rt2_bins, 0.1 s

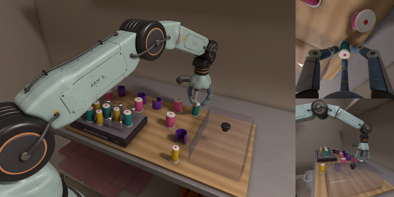R 597 -295 74, 0 0 -100, 99 -15 0, 36, tips 0 -26 146, 22 13 146, -23 13 146. Base. Camera -234 -344 578, 81 27 -51, 32 -95 0

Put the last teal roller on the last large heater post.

0 128 128 127 128 128 128 198 128 130 129 128 128 128 129 128 129 128 128 128
